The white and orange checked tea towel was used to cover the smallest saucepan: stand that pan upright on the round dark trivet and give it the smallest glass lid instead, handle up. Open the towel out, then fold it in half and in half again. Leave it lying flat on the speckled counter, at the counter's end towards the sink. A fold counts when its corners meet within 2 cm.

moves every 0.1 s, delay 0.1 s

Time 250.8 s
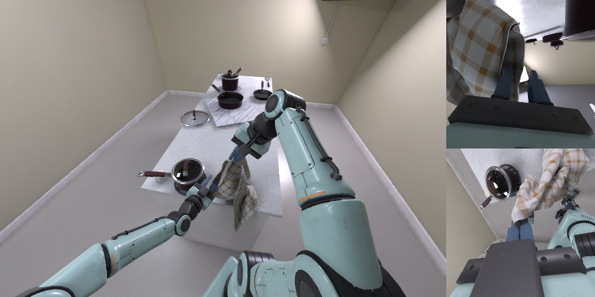C543 R506589336458589519581546463006e533560253 L487640348548524585422466553031e421587247

L498506501
hold
hold
hold
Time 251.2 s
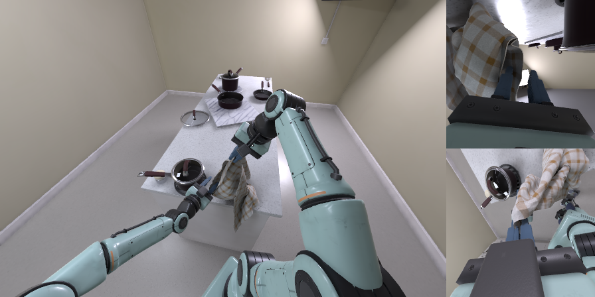C543 R506589336458589519581546463006e533560253 L487642348549526583424467555031e420588247

L498504501
L496508501
L494513501
L492516501
L492518501
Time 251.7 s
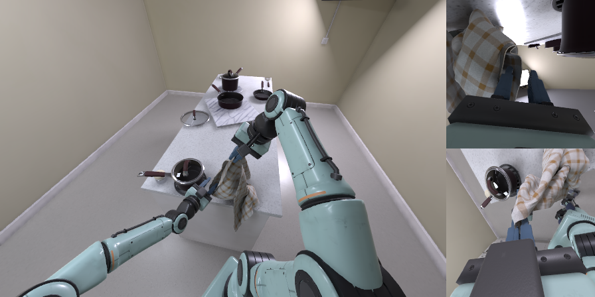C543 R506589336458589519581546463006e533560253 L485645349549526583424467555031e419591248

L491519501
L492517501
L493514501
L496509501
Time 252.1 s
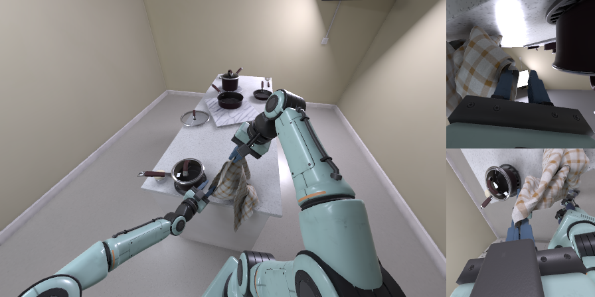C543 R506589336458589519581546463006e533560253 L482651349549526583424467555031e416595250

hold
hold
hold
hold
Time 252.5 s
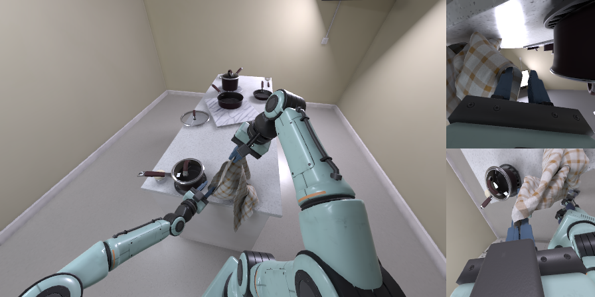C543 R506589336458589519581546463006e533560253 L482652349549526583424467555031e416596250

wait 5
L499503502
L499507504
L498510505
L498510505
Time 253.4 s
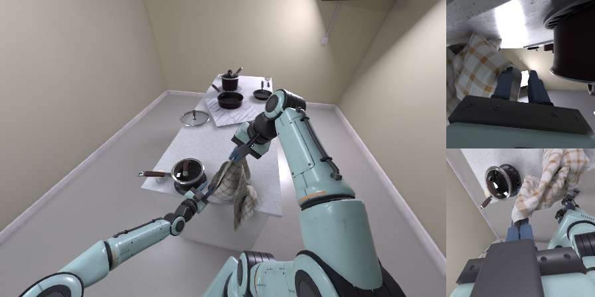C543 R506589336458589519581546463006e533560253 L482654350549526583424467555031e415598251

L498507504
L499504502
hold
hold
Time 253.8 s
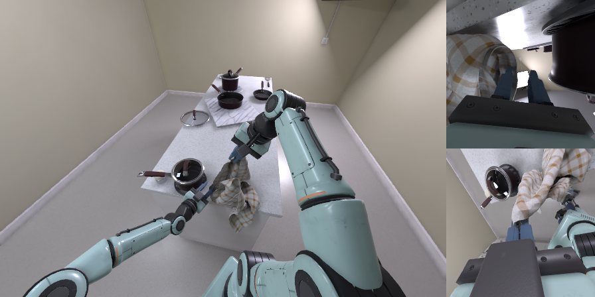C543 R506589336458589519581546463006e533560253 L481656351549526583424467555031e415600252

hold
hold
hold
hold
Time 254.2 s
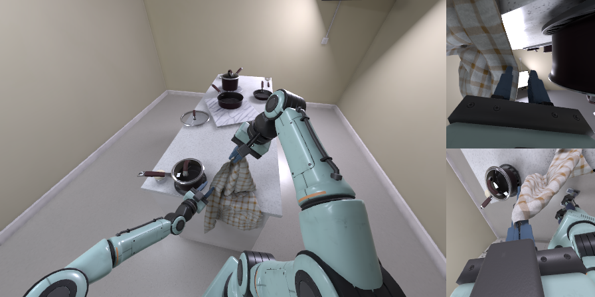C543 R506589336458589519581546463006e533560253 L481656351549526583424467555031e415599252

hold
hold
hold
hold
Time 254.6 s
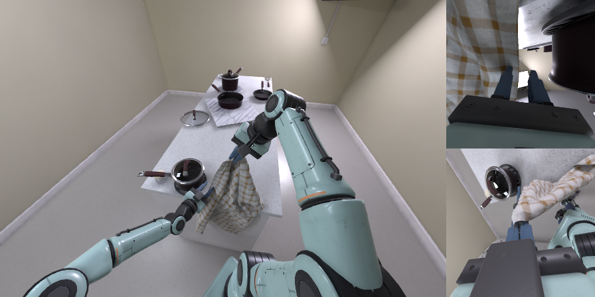C543 R506589336458589519581546463006e533560253 L481656351549526583424467555031e415599252

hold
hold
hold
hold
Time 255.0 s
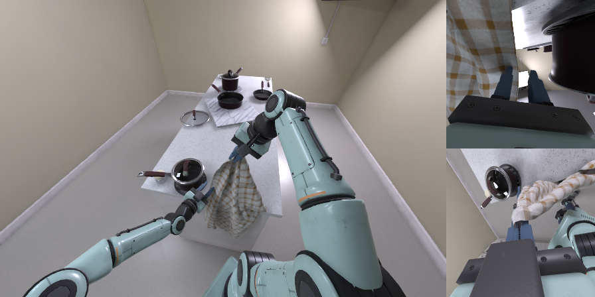C543 R506589336458589519581546463006e533560253 L481656351549526583424467555031e415599252

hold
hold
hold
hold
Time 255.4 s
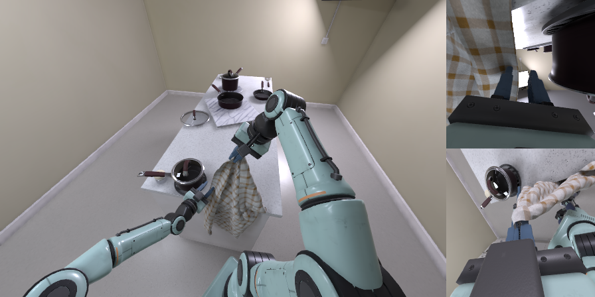C543 R506589336458589519581546463006e533560253 L481656351549526583424467555031e415599252

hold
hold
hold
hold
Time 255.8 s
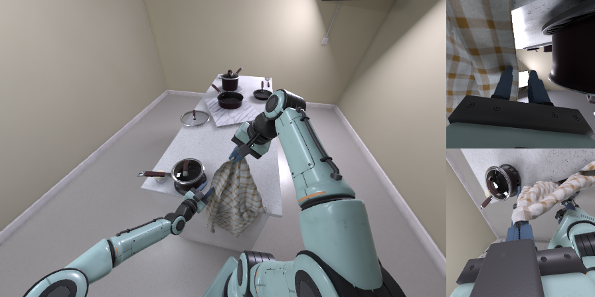C543 R506589336458589519581546463006e533560253 L481656351549526583424467555031e415599252

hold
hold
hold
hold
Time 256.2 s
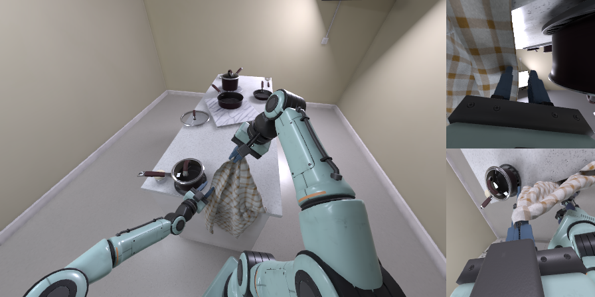C543 R506589336458589519581546463006e533560253 L481656351549526583424467555031e415599252

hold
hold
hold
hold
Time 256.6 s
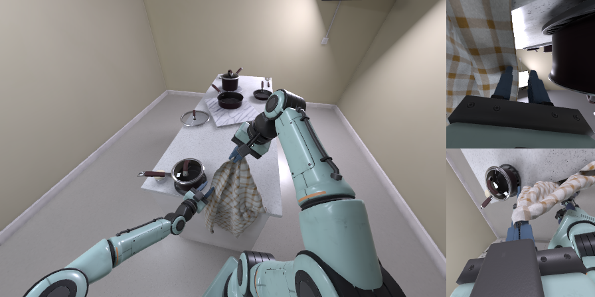C543 R506589336458589519581546463006e533560253 L481656351549526583424467555031e415599252

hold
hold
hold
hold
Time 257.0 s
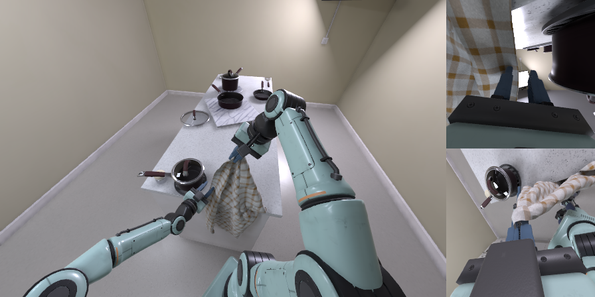C543 R506589336458589519581546463006e533560253 L481656351549526583424467555031e415599252

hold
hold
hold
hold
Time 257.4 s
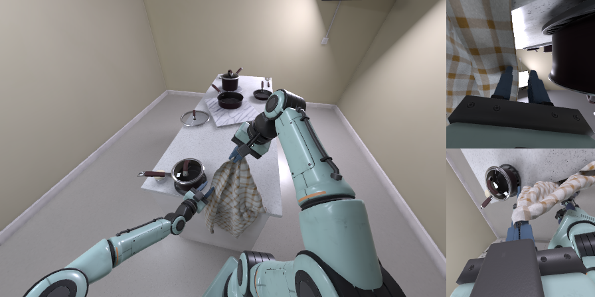C543 R506589336458589519581546463006e533560253 L481656351549526583424467555031e415599252

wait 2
R501497501500502500500 L497498493
R503493503500505501500 L493496485500500500506
R506486505500510502500 L486491469e486487473
R508480508501515504500 L481488458500500500504e481483462
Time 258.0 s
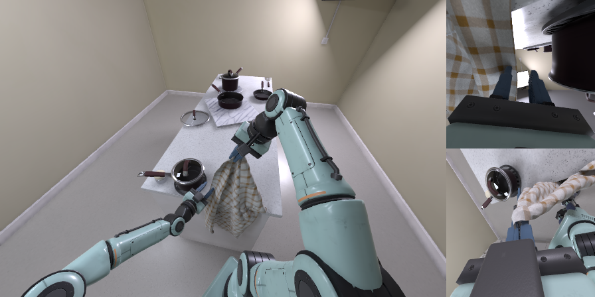C543 R506588336458589520580546461006e532560253 L480655348549526583424467555037e413597248

R510474510502518506500 L480485455500500499500e480485458
R510470511503520508500 L484485462500501497500e481490461
R511469512504521510500 L489486474500501495500
R510468512505521511500 L494487483500501493504
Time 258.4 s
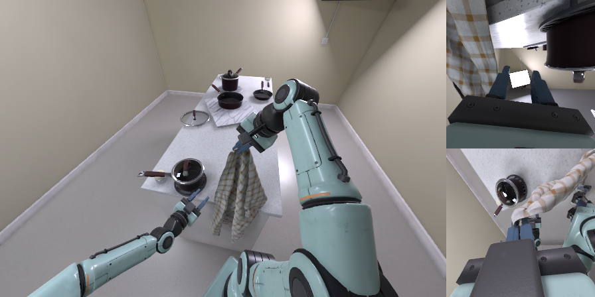C543 R510579340458585531566552446006e530559253 L474650334550525583423468556041e407593235

R510467512506520512500 L496488489501501492500
R510466512507520512500 L497488491501501492500
R509467512506520512500 L496488492501502492500
R510467512506520512500e488500497 L497488492500502492505
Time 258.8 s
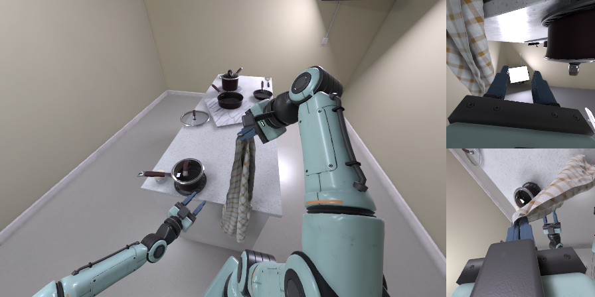C543 R513568344456576547544564437006e528560251 L472646330552520583421475556045e402596230

R510467512506520512500 L496488492500502492500
R510467512506520511500 L497488491500501492500
R509467512506520511500 L496488491501501492500
R509467512506520511500 L497488491501501492504
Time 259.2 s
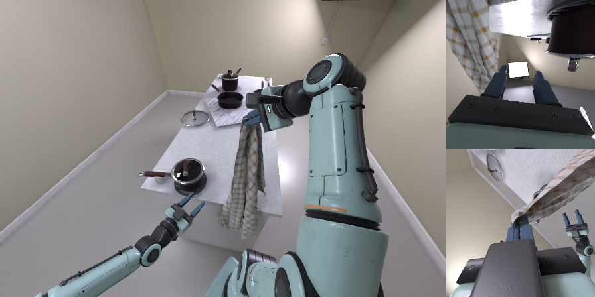C543 R516557348459567562519573434006e524559251 L471642327556515582420482558050e398599225

R509467513506520512500 L497488492501501492500
R509467512506520512500 L497487492501501492500
R510467512506520512500 L497488492501502493500
R510467512507520512500 L496488491500502493504
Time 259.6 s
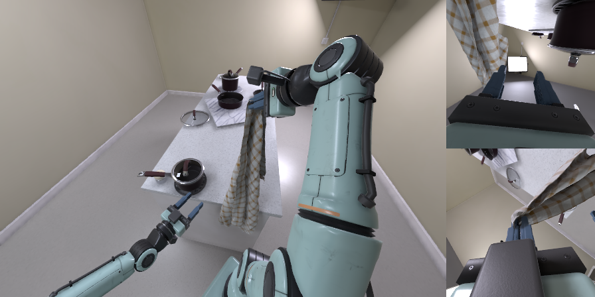C543 R519547351466558574497578437006e521559252 L470638325557509581420488558054e395603222

R509467512507520512500 L497488491500502493500
R509467512507519513500 L497487492501501492500
R509467511507518514500 L499487493501502492500
R509468511507517515500 L501488495502502493503
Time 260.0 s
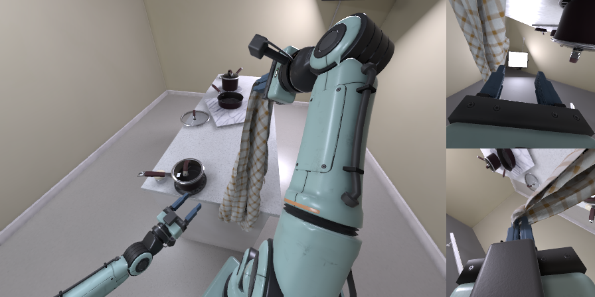C543 R523535356478547586468580448006e516559255 L469633321560503580420496560058e391610217

R509469510508515517500 L503487496502503494500
R508471510508513518500 L504488497503503495500
R508473509509511519500 L506488499503503495500
R508474508509510520500 L507488500504503496500
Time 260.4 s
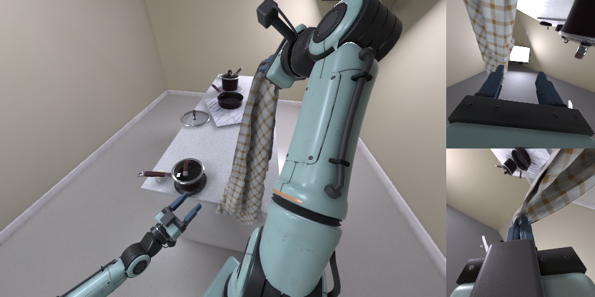C543 R526524359485535592445575463006e514559259 L470629320562497578422500562061e388616216

R507475507510509520500 L508488501504503496500
R507475507510508520500 L508488501504503497504
R506475507510507520500 L509488502504503497500
R507475507510507520500e493500505 L509488502504503497500
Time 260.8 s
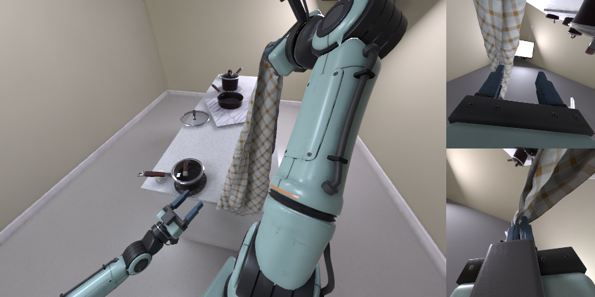C543 R528516362489522597426563477006e513559260 L472625320565491576424500565065e388620218

R507476507510507521500e491501506 L509488502504503496500
R507476507511508521500e490501506 L509488501503504496500
R506476507511508520500 L509489501503504496500
R506475507511508520500 L509489501504503497503
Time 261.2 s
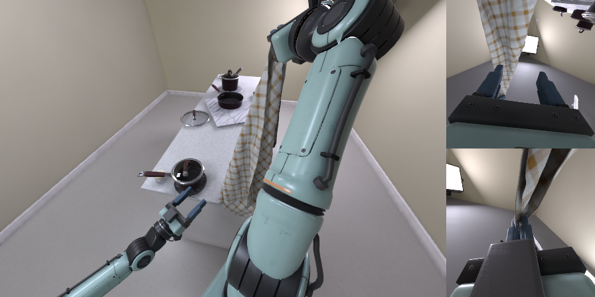C543 R530509364493510599412547489006e511559261 L475622321567485573426501567065e387624221

R507475507510507520500 L509488501504503497500
R507476508510507521500 L508488502504503497500
R506476507510507520500 L508489502504504496500
R506476507510507520500 L508489502504503497500
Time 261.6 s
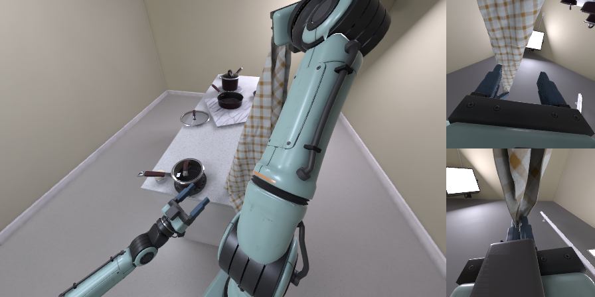C543 R533499367502495600403522503006e508559266 L478617321569479569429500571068e388631225

R505479505509507517500 L507491501503503497500
R505483505507505514500 L506492501502502498503
R502490503504503508500 L504495500
hold
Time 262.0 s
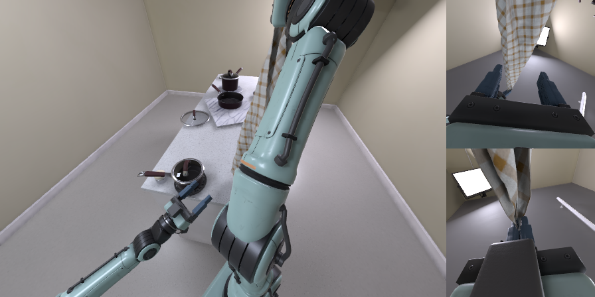C543 R535492369511487599401502512006e507560271 L481614322571474566432500573071e388635228

L501499500
hold
hold
hold
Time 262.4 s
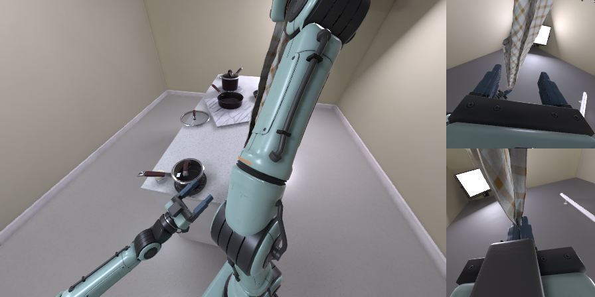C543 R535492369512486598401500512006e506560272 L481613322571474566432500573071e388635229

hold
hold
hold
hold
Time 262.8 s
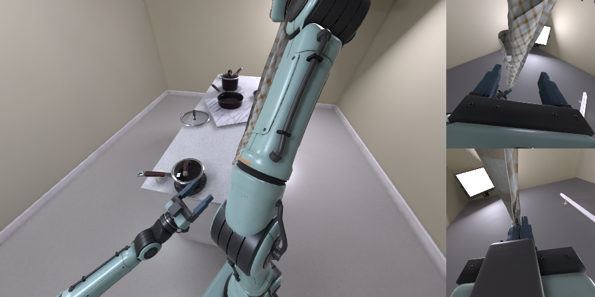C543 R535492369512486598401500512006e506560271 L481614322571474566432500573071e388635229

hold
hold
hold
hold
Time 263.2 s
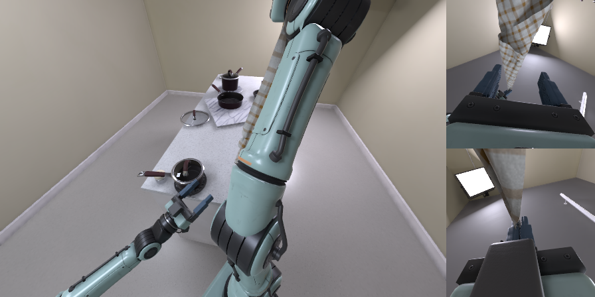C543 R535492369512486598401501512006e506560271 L481614322571474566432500573071e388635229

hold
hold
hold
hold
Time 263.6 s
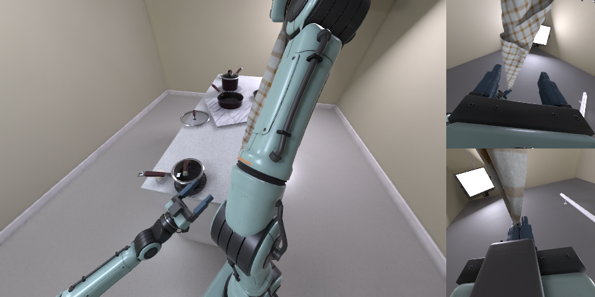C543 R535492369512486598401501512006e506560271 L481614322571474566432500573071e388635229

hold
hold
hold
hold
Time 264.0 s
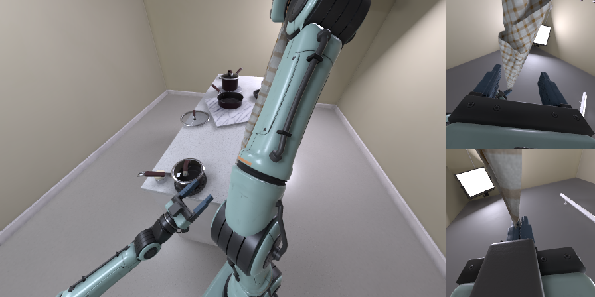C543 R535492369512486598401501512006e506560271 L481614322571474566432500573071e388635229

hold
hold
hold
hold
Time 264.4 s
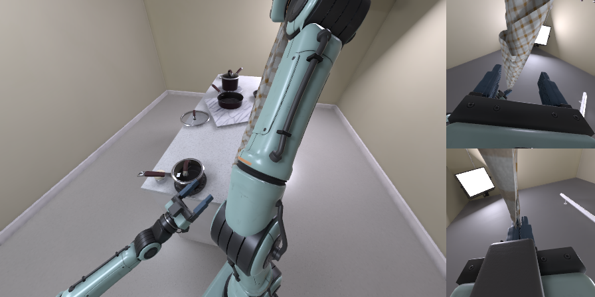C543 R535492369512486598401501512006e506560271 L481614322571474566432500573071e388635229

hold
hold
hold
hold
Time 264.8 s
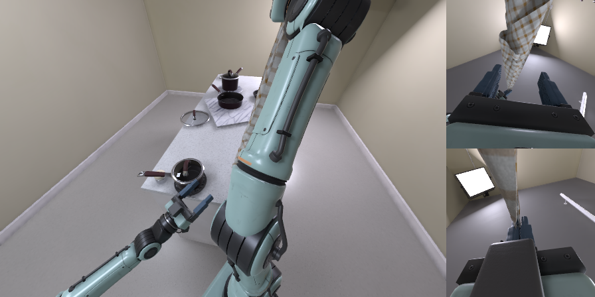C543 R535492369512486598401501512006e506560271 L481614322571474566432500573071e388635229

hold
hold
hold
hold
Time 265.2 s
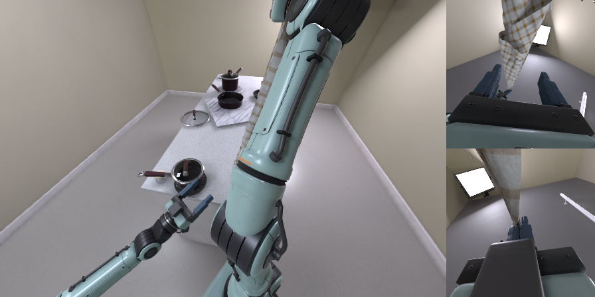C543 R535492369512486598401501512006e506560271 L481614322571474566432500573071e388635229

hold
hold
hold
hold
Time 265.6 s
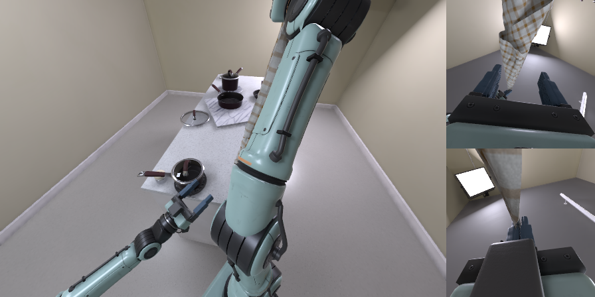C543 R535492369512486598401501512006e506560271 L481614322571474566432500573071e388635229

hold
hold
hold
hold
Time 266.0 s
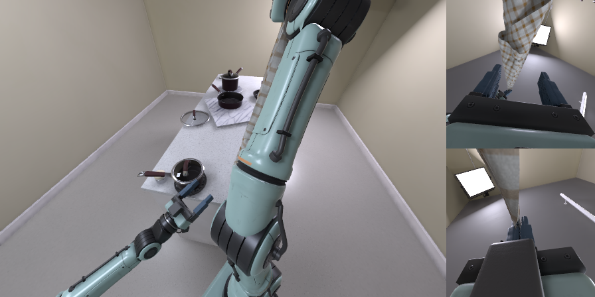C543 R535492369512486598401501512006e506560271 L481614322571474566432500573071e388635229

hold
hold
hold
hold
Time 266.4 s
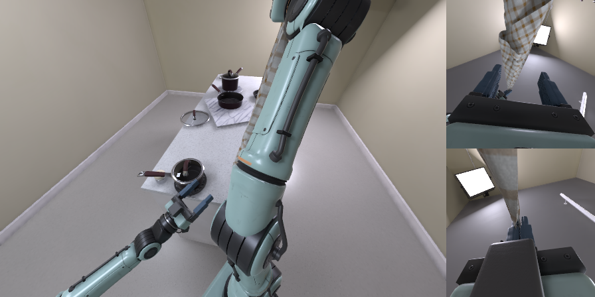C543 R535492369512486598401501512006e506560271 L481614322571474566432500573071e388635229

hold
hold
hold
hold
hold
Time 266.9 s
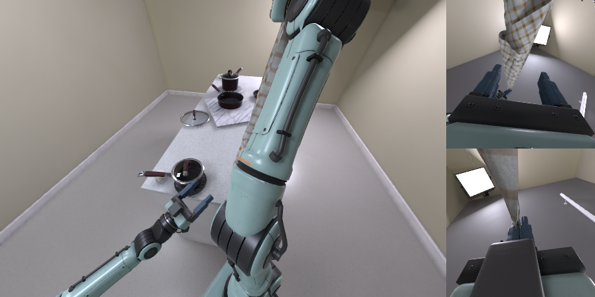C543 R535492369512486598401501512006e506560271 L481614322571474566432500573071e388635229

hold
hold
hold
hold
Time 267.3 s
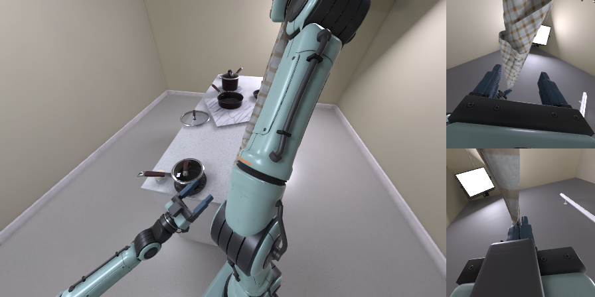C543 R535492369512486598401501512006e506560271 L481614322571474566432500573071e388635229

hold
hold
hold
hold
L502500501499502497497
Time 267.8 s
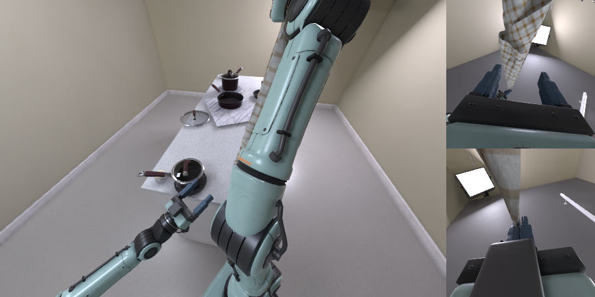C543 R535492369512486598401501512006e506560271 L481614322571474566432500573071e388635229

L504500504498504494500
L507500507495508489500
L509500511493510485500e525589529
L510501512492512482500e537593532
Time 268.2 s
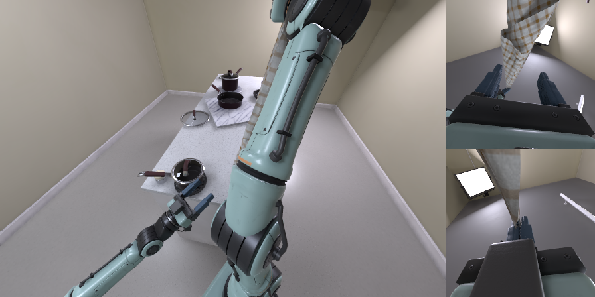C543 R535492369512486598401501512006e506560271 L483613324573470562438511578068e392653235

L511500513492512482496e543577530
L512500512492513481500e543560526
L512500512491513481500e539544522
L512500512491513481500e535532519
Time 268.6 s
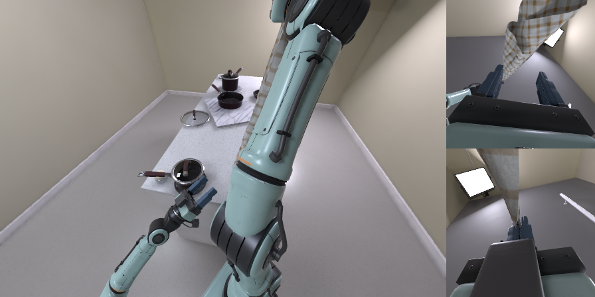C543 R535492369512486598401500512006e506560271 L487614328573459554455531584064e406676244

L511500512491512482497e531524516
R500500500 L511500512491512482500e527518514
L512500511492512482500e520509513
L512500512492513481500e514502513
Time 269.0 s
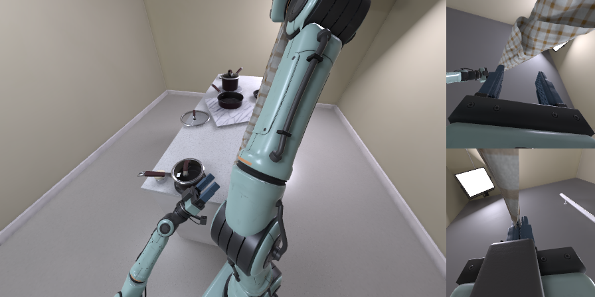C543 R535492369512486598401501512006e506560272 L491613332571449548476547585061e416683249

L511500513491513481497e510497513
L511500514491513481500e510495514
L511500513491512481500e510495513
L511500513491512481500e512495514
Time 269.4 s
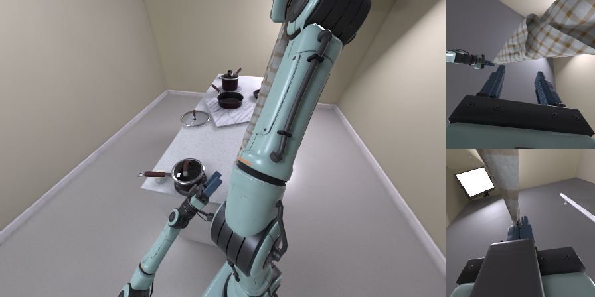C543 R535492369512486598401501512006e507560271 L495614336566439543501558581058e420682254

L512499512491512482496e513495514
L512497514491513482500e515493517
L514496515492514482497e517491519
L517492516493516483500e519485523
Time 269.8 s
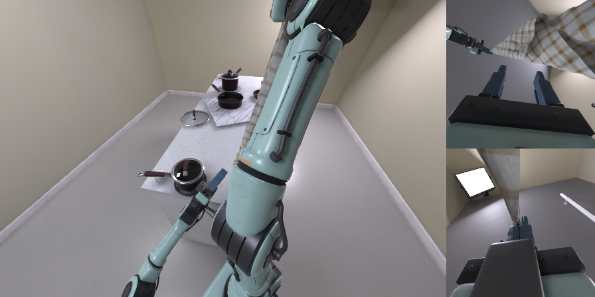C543 R535492369512486598401501512006e507560271 L499613340560431541522563574051e423680258

L520490517494517484500e520478526
L522488518495517484500e521472528
L523486518495517484495e524468529
L522486519495517484500e527468528
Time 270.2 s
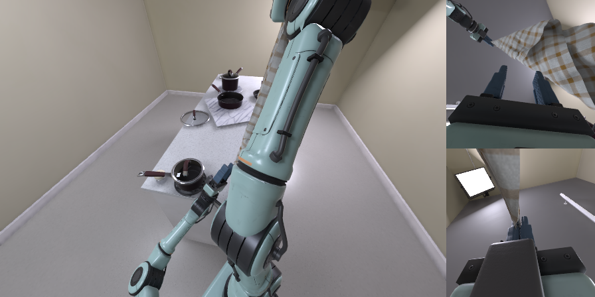C543 R535492369512486598401500512006e506560272 L506609347552422534551561561046e431670269

L520487518496517485500e530471524
L517490514497514488500e528477519
L513492509498510492500e522484513
L507496505498505495500e512491506
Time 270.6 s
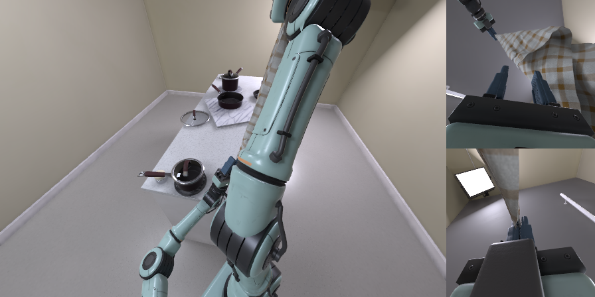C543 R535492369512486598401501512006e506560271 L513606352545416529569554548046e441662276

Le505496503
hold
hold
hold
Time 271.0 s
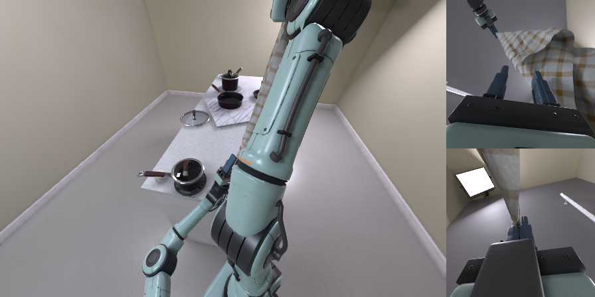C543 R535492369512486598401501512006e506560271 L514605353544415529571553546046e442661276

hold
hold
hold
hold
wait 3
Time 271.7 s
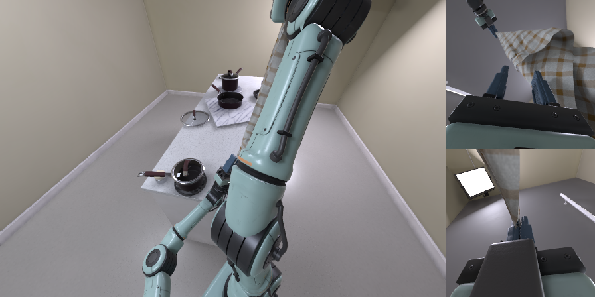C543 R535492369512486598401501512006e506560271 L514605353544415529571553546046e442661276

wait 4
L501496501502500498495
L502491502504500495487
L504484503506500491500e526487511
L506479504507500488500e533480512
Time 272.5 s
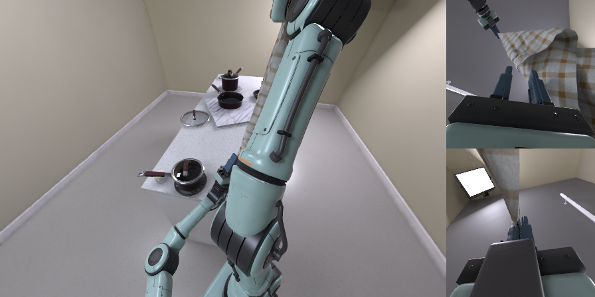C543 R535492369512486598401501512006e506560271 L514603353540412526574548548033e446659278

L506476504506500490500e530476512
L506476504504500493500e523476509
L506477504502500497500
L506478504
